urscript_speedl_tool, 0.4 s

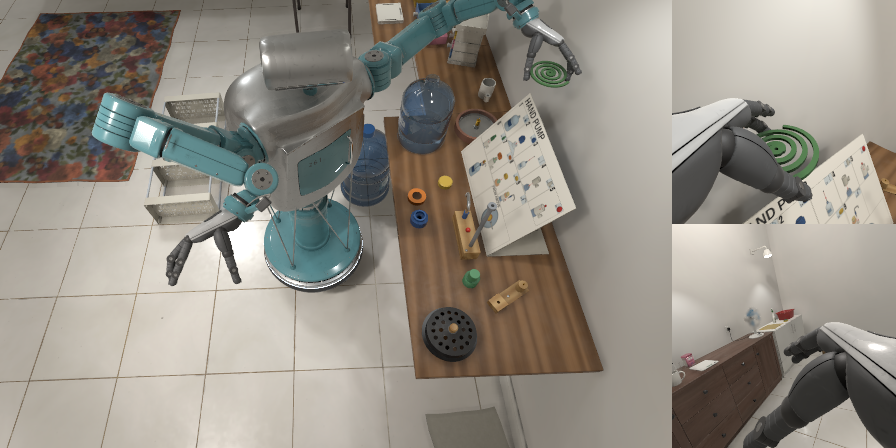R -273 727 312, -3 51 -86, -96 -24 -11, 96, tips 15 -12 123, 21 106 124, 4 106 125. L 520 740 886, -7 75 -65, -95 15 27, 93, tips 13 -13 128, 25 -131 110, 1 -113 125. Base. Camera 1153, -2 86 51, 100 3 0

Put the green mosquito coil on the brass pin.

speedl(in_tool([0.000, 0.000, 0.000, 0.00, 0.00, 0.00]), a=5) # right
rq_move(0) # right
set_thumb([0.000, 0.000, 0.000]) # right
set_index([0.000, 0.000, 0.000]) # right
set_middle([0.000, 0.000, 0.000]) # right
speedl(in_tool([-0.173, 0.143, -0.059, -0.33, 0.07, 0.39]), a=5) # left
rq_move(47) # left
set_thumb([0.000, 0.000, 0.000]) # left
set_index([0.000, 0.000, 0.000]) # left
set_middle([0.000, 0.000, 0.000]) # left
set_base([0.000, 0.000, 0.000])
